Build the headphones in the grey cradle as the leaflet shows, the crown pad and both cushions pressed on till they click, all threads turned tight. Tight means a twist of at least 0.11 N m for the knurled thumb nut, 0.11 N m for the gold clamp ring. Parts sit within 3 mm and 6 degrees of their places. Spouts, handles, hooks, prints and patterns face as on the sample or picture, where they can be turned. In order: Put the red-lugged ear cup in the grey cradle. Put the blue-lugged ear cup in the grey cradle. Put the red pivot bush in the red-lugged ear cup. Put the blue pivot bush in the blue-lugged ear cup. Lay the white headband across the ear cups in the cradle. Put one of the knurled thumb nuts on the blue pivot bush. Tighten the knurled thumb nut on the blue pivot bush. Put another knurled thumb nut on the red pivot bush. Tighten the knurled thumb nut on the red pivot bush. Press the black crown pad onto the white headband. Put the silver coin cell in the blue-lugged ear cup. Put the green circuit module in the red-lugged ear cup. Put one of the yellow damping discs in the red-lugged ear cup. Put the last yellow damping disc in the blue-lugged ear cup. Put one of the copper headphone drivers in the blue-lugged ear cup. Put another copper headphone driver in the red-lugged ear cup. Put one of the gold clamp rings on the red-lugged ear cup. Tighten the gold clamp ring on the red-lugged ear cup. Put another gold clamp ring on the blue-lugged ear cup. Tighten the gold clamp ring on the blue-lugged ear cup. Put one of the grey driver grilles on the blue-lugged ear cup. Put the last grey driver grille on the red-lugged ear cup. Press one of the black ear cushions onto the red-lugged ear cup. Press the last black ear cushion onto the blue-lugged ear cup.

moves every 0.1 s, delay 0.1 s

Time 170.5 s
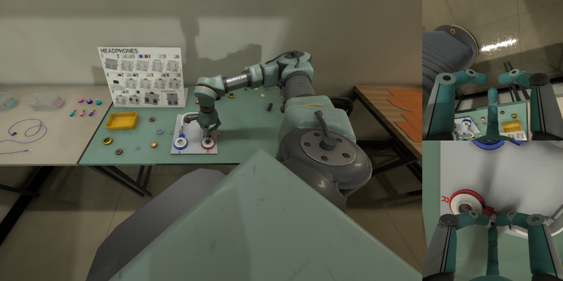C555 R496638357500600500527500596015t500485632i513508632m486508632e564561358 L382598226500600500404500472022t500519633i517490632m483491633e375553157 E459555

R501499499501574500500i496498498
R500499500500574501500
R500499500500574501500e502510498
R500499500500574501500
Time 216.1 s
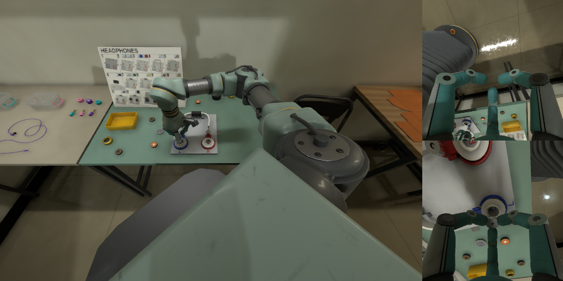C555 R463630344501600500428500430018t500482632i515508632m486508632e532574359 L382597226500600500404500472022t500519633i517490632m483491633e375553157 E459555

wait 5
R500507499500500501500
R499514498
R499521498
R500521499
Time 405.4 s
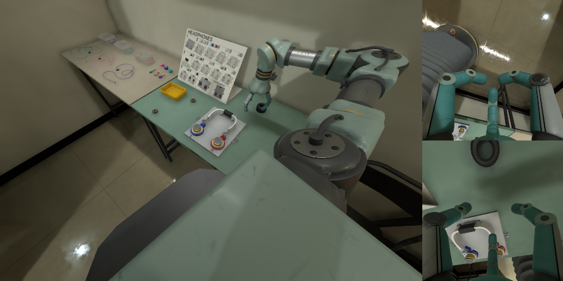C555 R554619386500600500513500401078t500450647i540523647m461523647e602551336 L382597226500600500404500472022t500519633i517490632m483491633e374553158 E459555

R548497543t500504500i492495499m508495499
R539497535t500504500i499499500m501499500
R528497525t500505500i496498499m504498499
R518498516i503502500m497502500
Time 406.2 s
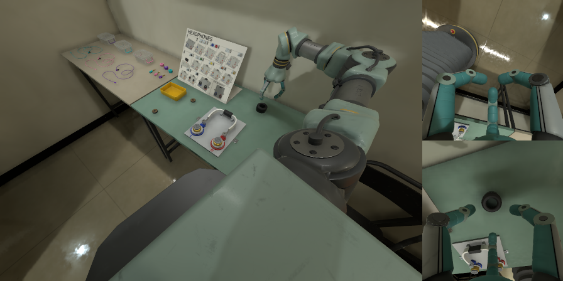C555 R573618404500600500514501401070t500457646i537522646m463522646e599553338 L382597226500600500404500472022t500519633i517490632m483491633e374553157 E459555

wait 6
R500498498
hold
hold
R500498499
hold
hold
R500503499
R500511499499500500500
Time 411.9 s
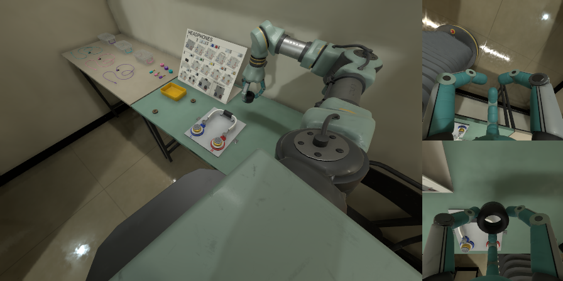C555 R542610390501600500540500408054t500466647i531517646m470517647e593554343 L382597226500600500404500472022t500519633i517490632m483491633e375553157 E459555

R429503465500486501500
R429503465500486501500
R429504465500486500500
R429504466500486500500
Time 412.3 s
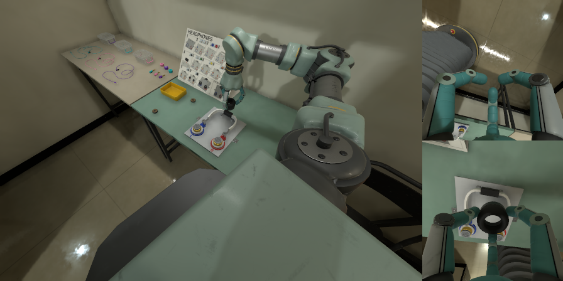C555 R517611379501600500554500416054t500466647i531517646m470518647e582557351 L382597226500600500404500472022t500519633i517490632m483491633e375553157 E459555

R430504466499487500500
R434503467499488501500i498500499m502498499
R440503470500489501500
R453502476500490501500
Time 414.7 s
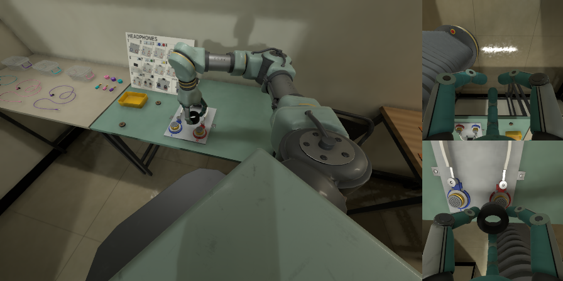C555 R479614361500600500575500434054t500466647i530517646m469517646e550562361 L383597226500600500404500472022t500519633i517490632m483491633e376553158 E459555

B502511479
hold
hold
hold
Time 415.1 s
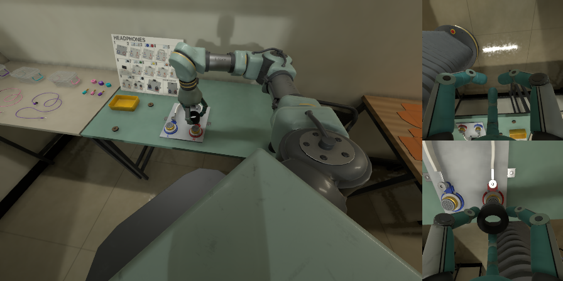C555 R480614361500600500575499434054t500466647i530517646m469517646e551562361 L383597226500600500404500472022t500519633i517490632m483491633e376553158 E459555

hold
hold
hold
hold
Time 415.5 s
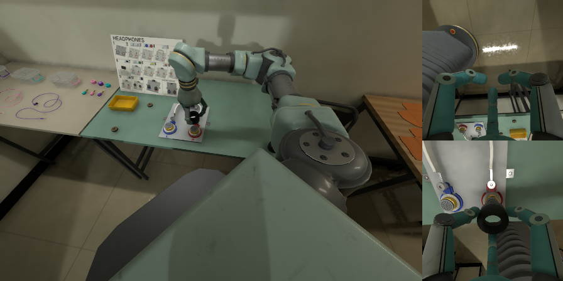C555 R479614361500600500575500434054t500466647i530517646m469517646e549562361 L382597225500600500404500472022t500519633i517490632m483491633e375553157 E459555

hold
hold
R502503499500498500500
R502508499500496501500
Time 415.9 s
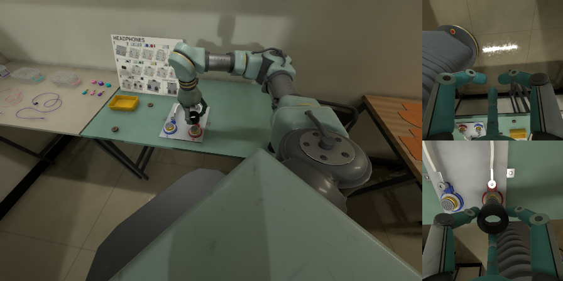C555 R479614361500600500575500434054t500466647i530517646m469517646e549562361 L382597225500600500404500472022t500519633i517490632m483491633e375553157 E459555

R502510499
R502509499
R501505500500499500500
hold
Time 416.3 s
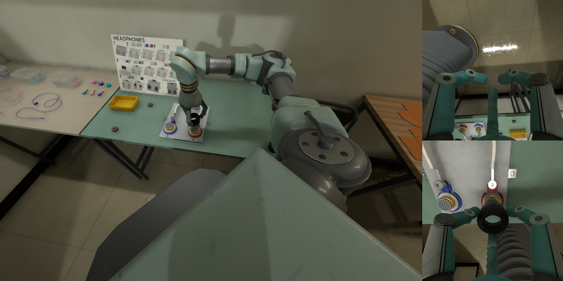C555 R479617360500600500577500437054t500466647i530517646m469517646e550564361 L382597225500600500404500472022t500519633i517490632m483491633e375553157 E459555

hold
R501499499
Rt500502499i499499500m502498500
hold
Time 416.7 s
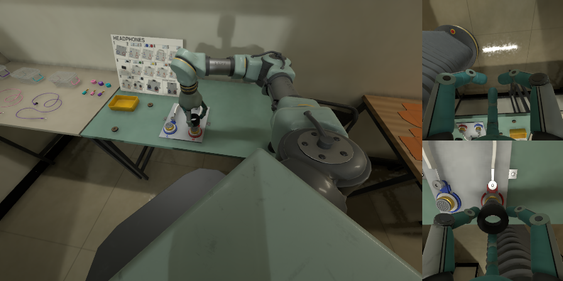C555 R479618360500600500578500437054t500466647i530517646m469517646e550564361 L382597225500600500404500472022t500519633i517490632m483491633e375553157 E459555

hold
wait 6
R502499500
hold
hold
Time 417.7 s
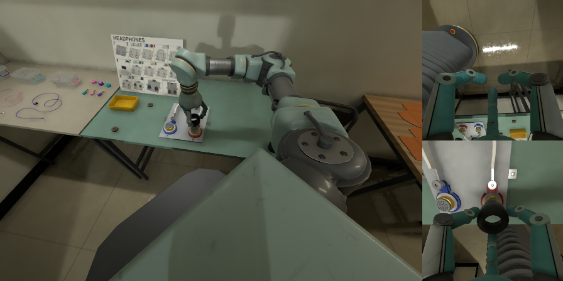C555 R480618360500600500578500437053t500466646i531518647m470517647e550564361 L382597225500600500404500472022t500519633i517490632m483491633e375553157 E459555

hold
R500509500501500500500
R500519500
R499528500
R499529500
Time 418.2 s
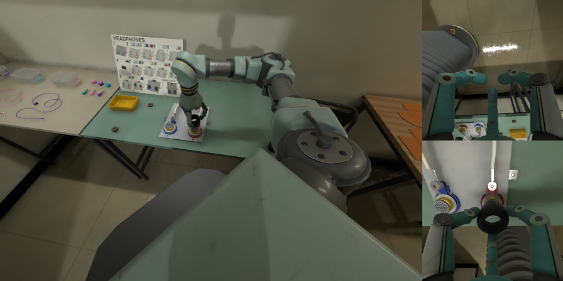C555 R480621361500600500578500437053t500466646i531518647m470517647e550565360 L382597226500600500404500472022t500519633i517490632m483491633e375553157 E459555

R500523500
R501515499
R501508499
R501505499
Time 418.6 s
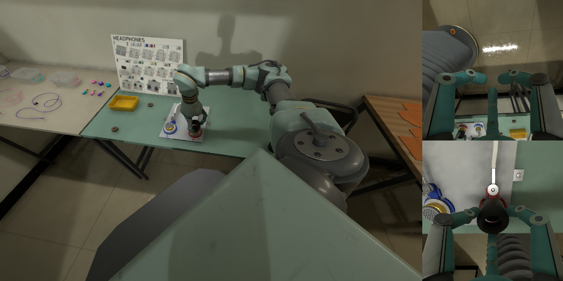C555 R479629361500600500578500437054t500466646i531518647m470517647e550570359 L382597225500600500404500472022t500519633i517490632m483491633e375553157 E459555

R501505499
R501507499
R500509500i497499499m502500499
R501509500
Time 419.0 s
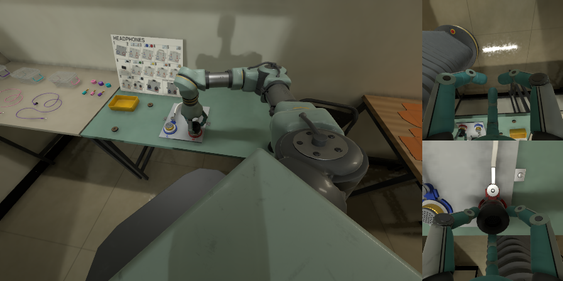C555 R479632361500600500578500437054t500466646i531518647m470517647e550571359 L382597226500600500404500472022t500519633i517490632m483491633e375553157 E459555

R501506500
hold
hold
Rt500505499i494497499m507496498
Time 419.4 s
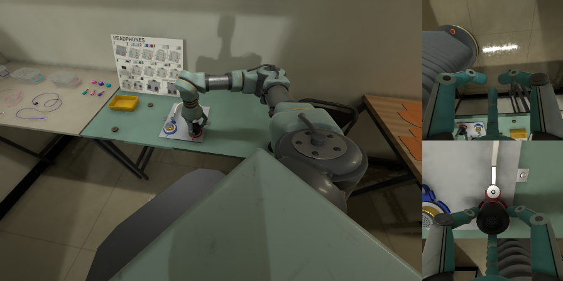C555 R479634361500600500578500437054t500466646i530518646m469518646e550573359 L382597226500600500404500472022t500519633i517490632m483491633e375553157 E459555

R501500500t500516495i480488493m521488492
R501501500t500529488i466480481m535480481
R501502500t500536482i458475471m543476471
R501503500
R501505499
R501507499
R501509499
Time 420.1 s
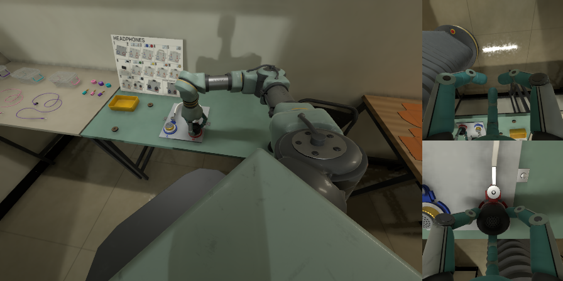C555 R479635361500600501578500437050t500469645i529517645m471517646e550573359 L382597226500600500404500472022t500519633i517490632m483491633e375553158 E459555

R502511499
R502513499
R502515500
R502516500
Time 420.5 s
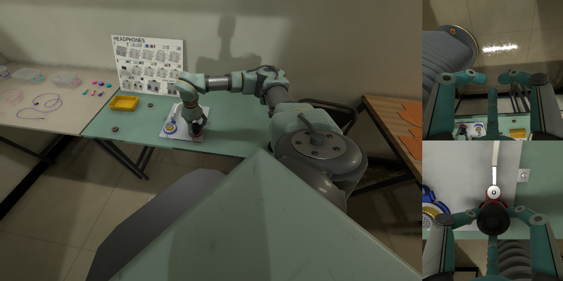C555 R479635362500600501577501437049t500469645i529517645m472517645e549573360 L382597226500600500404500472022t500519633i517490632m483491633e375553158 E459555

R502517499
hold
hold
R503510499
R503505499499499500500
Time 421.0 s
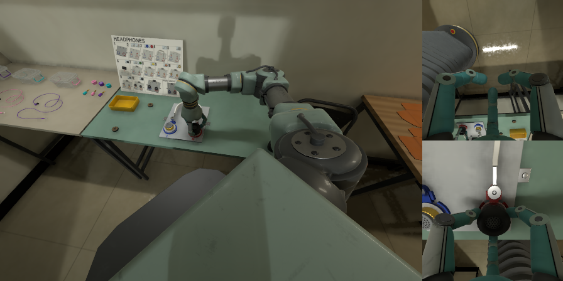C555 R478635362499600501577501437049t500469645i529518645m472518645e549574360 L382597226500600500404500472022t500519633i517490632m483491633e374553159 E459555

R503501499499498500500
R503498499500498500500
R503498499500498500500
hold
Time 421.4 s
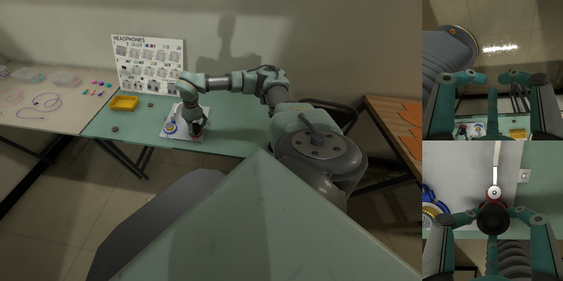C555 R479635361500600500578500438049t500469645i529517645m472517645e550573359 L382597226500600500404500472022t500519633i517490632m483491633e375553158 E459555

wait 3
Rt500518493i477486490m524486490
Rt500501500i499500500m501500500
Rt500499500i501501500m499501500
Rt500498500i502501500m498502500
Rt500498500i502502500m498502500
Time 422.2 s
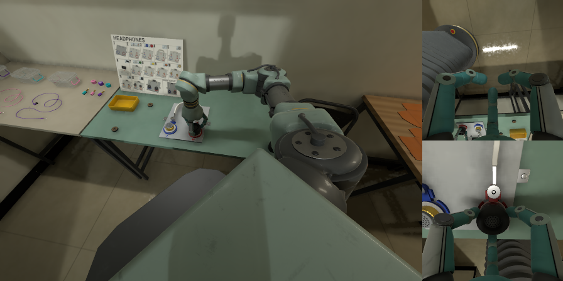C555 R479635361500600500579501439054t500466646i531518646m469518646e550573359 L383597225500600500404500472022t500519633i517490632m483491633e375553157 E459555

Rt500495500i505503500m496503500
Rt500493500m495503500
Rt500494501i504502501
Rt500497501m498501501
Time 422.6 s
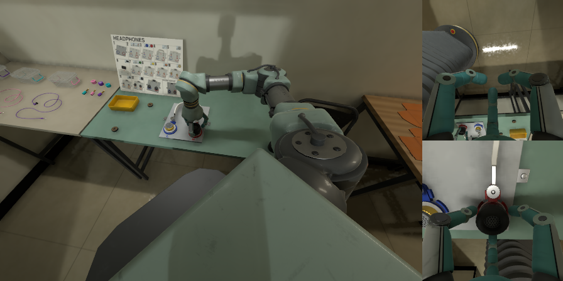C555 R479635361500600500579500439065t500460646i535521646m465520646e550573359 L382597225500600500404500472022t500519633i517490632m483491633e375553157 E459555

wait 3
R501489499t500499500i501500500m499500500
R501478499
R504462500
R511452500
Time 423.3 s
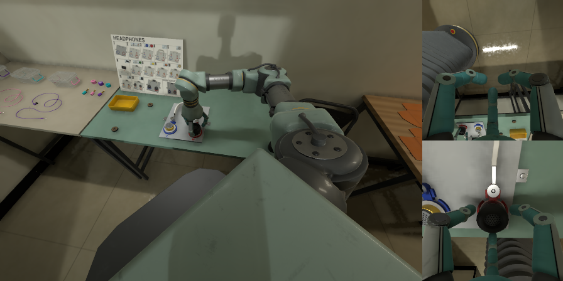C555 R479632361499600501579501439069t500457647i537521646m464521647e550571359 L382597225500600500404500472022t500519633i517490632m483491633e375553157 E459555

R526449497
R542455494
R559471489
R570486487
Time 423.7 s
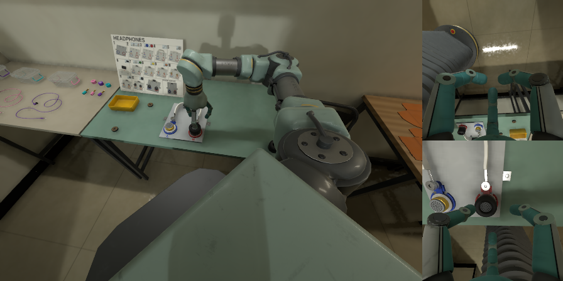C555 R486617360499600501579501439069t500457647i537521646m463521647e557562360 L383597225500600500404500472022t500519633i517490632m483491633e375553157 E459555

R576498486
R578503485
R577504484
R577504483
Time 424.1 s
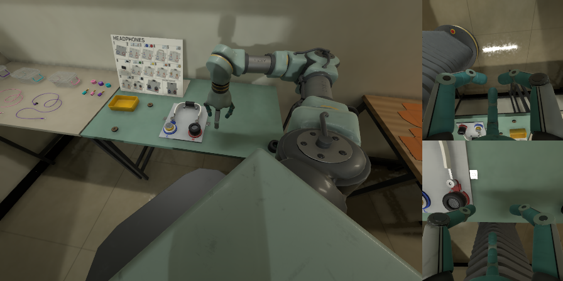C555 R510614356499600501579501439069t500457647i537521646m463521647e581558351 L382597225500600500404500472022t500519633i517490632m483491633e375553157 E459555

R576504483
R577504483
R577504483
R576504482
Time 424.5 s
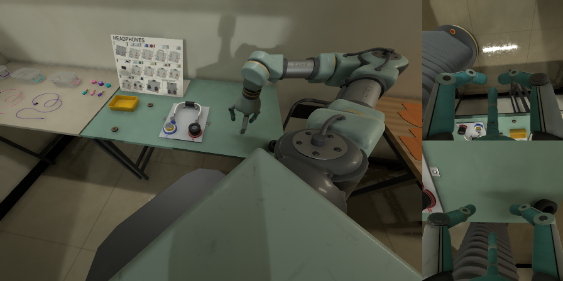C555 R536616351499600501579501439069t500457647i537521646m463521647e604550333 L382597226500600500404500472022t500519633i517490632m483491633e375553157 E459555

R574504481e541470430
R570503480e531475433
R559503481e523481442
R547502483
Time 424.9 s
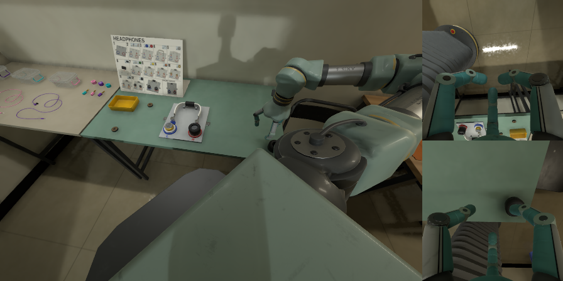C555 R561618345499600501579501439069t500457647i537521646m463521647e620539309 L382597226500600500404500472022t500519633i517490632m483491633e374553158 E459555

R531501485
R520500487
R510500490
hold
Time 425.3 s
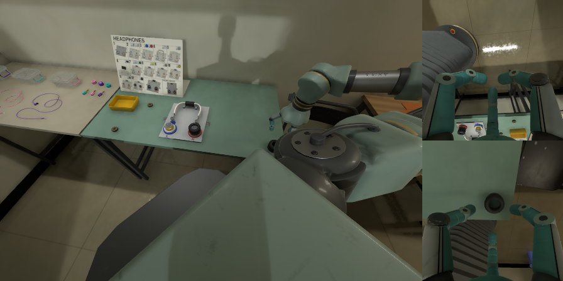C555 R574618340499600501579501439069t500457647i537521646m463521647e624534296 L382597226500600500404500472022t500519633i517490632m483491633e374553158 E459555

R501499498500499500500
hold
hold
hold
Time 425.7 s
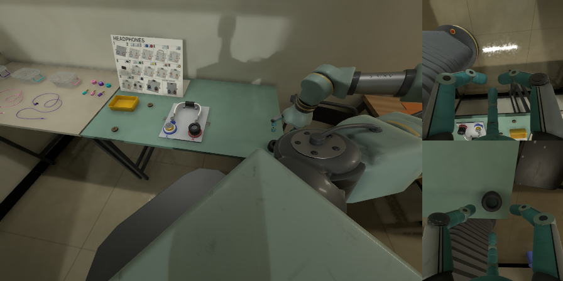C555 R575618339500600501579501439069t500457647i537521646m463521647e624533294 L382597226500600500404500472022t500519633i517490632m483491633e374553158 E459555

hold
R500507499
R500516500499500499500
R499527500
R499534501
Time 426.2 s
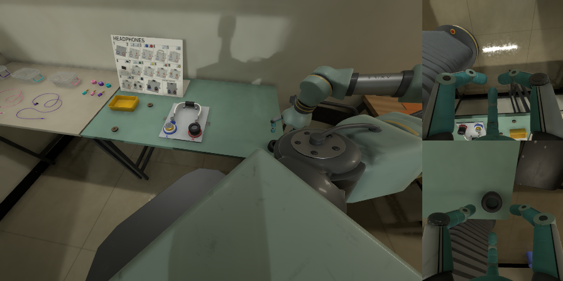C555 R575620339500600500579500439069t500457647i537521646m463521647e624534296 L382597226500600500404500472022t500519633i517490632m483491633e374553158 E459555

R499534500500501500500e498516515
R500531500
R500524499
R501520499
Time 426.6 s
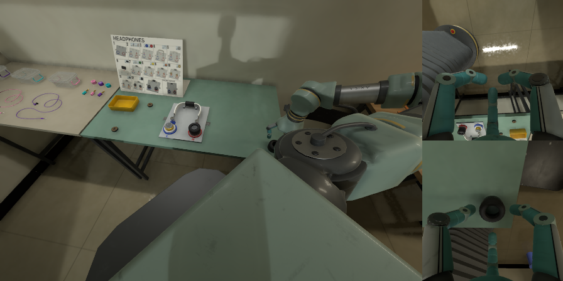C555 R575632339500600499579499439069t500457647i537521646m463521647e623539301 L382597226500600500404500472022t500519633i517490632m483491633e374553158 E459555

R500516499
R500514499
R500509499
hold
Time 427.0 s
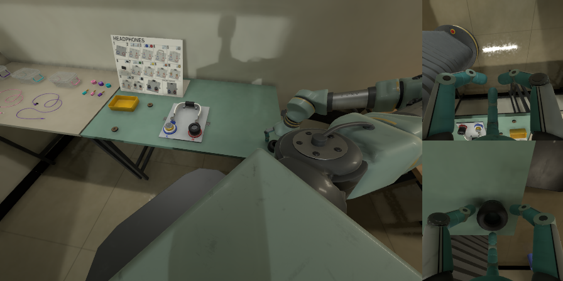C555 R575639339500600500579499439069t500457647i537521646m463521647e622541304 L382597226500600500404500472022t500519633i517490632m483491633e374553158 E459555

hold
R501499499
hold
Rt500504500i496498500m504498500
Rt500505500
Rt500505500i496498500m505497500
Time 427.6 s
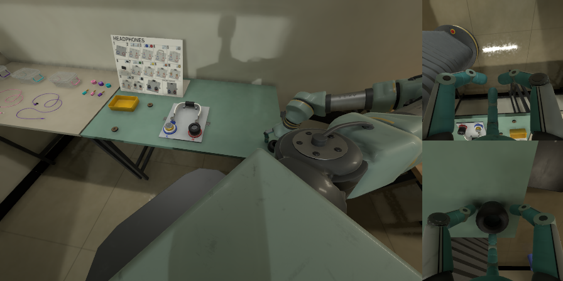C555 R575640339500600500579500439068t500458647i537521647m464521647e622541305 L382597226500600500404500472022t500519633i517490632m483491633e374553158 E459555

Rt500505500i496498500m505497500
Rt500505500i496498500m505497500
Rt500505500i496497500m505497500
Rt500501500i499499500m501500500
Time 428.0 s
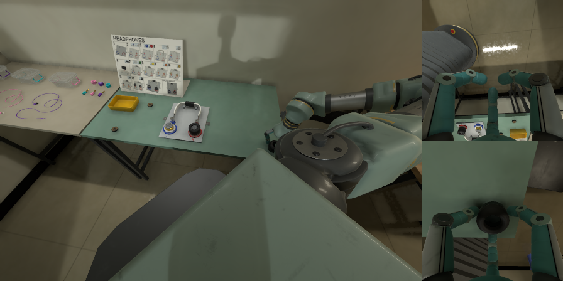C555 R575640339500600500579500439056t500464647i532519647m469518647e622541305 L382597226500600500404500472022t500519633i517490632m483491633e374553158 E459555

Rt500502499i497498499m503498499
hold
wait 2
R500495499i498499500
R500489500
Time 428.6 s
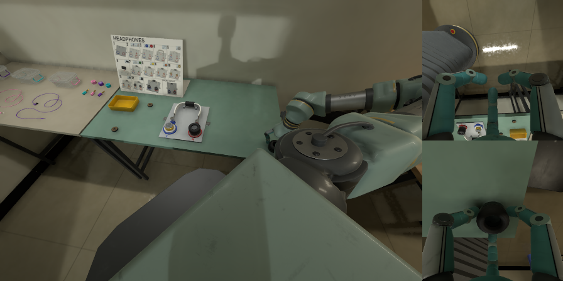C555 R575640339500600500579500439054t500465647i531518646m470517647e622541305 L382597226500600500404500472022t500519633i517490632m483491633e374553158 E459555

R501479502
R501469504
R499457505e504489485
R494448506
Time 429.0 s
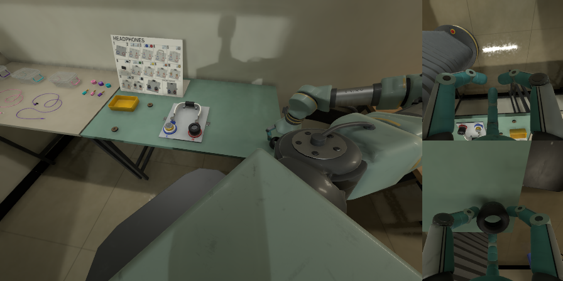C555 R575633340500600500579500439055t500465646i531518647m470517647e622539303 L382597226500600500404500472022t500519633i517490632m483491633e374553158 E459555

R482447508
R468452511
R451466513
R438481516
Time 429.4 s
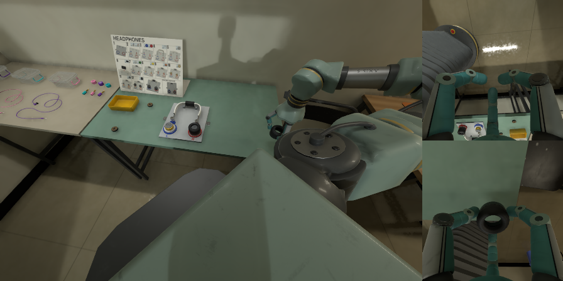C555 R568616343500600500579500439054t500465646i531518647m470517647e622536302 L382596226500600500404500472022t500519633i517490632m483491633e374553158 E459555

R430493516
R427500515
R427502514
R427502513
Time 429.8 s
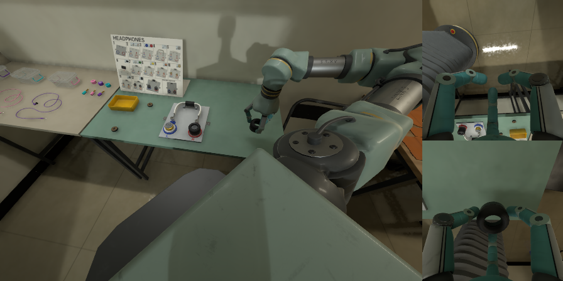C555 R545613349501600499579499439054t500465646i531518647m470517647e612543323 L382596226500600500404500472022t500519633i517490632m483491633e374553158 E459555

R427502513501501501500e438536560
R427502513e432530554
R427502514e430526547
R427502514e427522541
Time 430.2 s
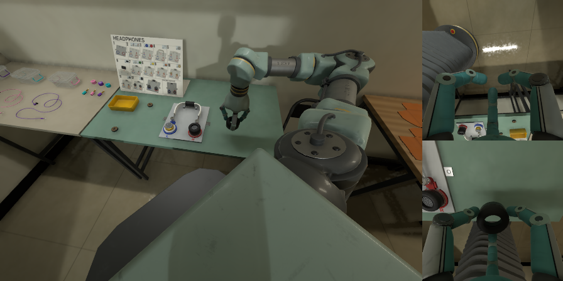C555 R520614353500600500579500438054t500465646i531518647m470517647e593556344 L382596226500600500404500472022t500519633i517490632m483491633e374553158 E459555

R426503513500500500500
R426503513500501500500
R427503512
R427502512
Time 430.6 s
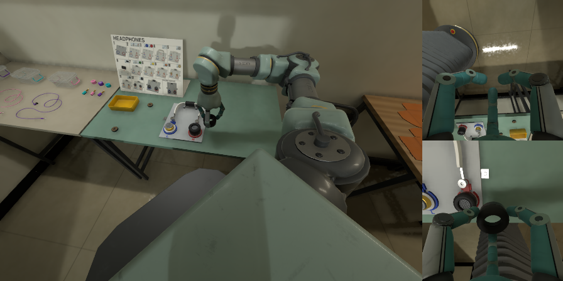C555 R495616358500600499578499438054t500465646i531518647m470517647e568563356 L382597226500600500404500472022t500519633i517490632m483491633e375553157 E459555

R428502512
R428502512
R430502512
R433502511
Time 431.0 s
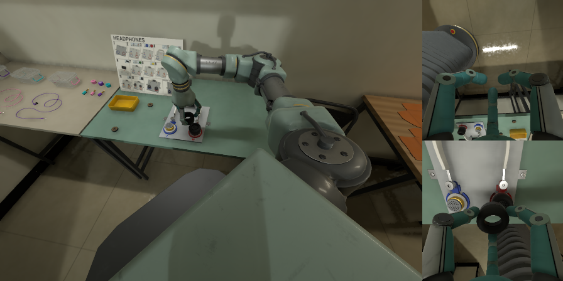C555 R470617362501600499578499437054t500465646i531518647m470517647e543565361 L382597225500600500404500472022t500519633i517490632m483491633e375553157 E459555

R444501509
R457501506
R471500503501501501500
R482499501
